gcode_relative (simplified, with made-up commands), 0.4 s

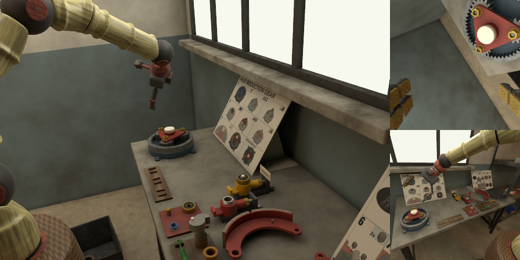R 696 254 1065, 30 66 -69, -70 -34 -63, 126. Camera 20 -829 1432, 57 72 -39, 76 -64 -8

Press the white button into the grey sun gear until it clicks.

G91 G1 X-2.9 Y-1.8 Z13.8 A4.9 B-2.3 C-0.4 S131.8
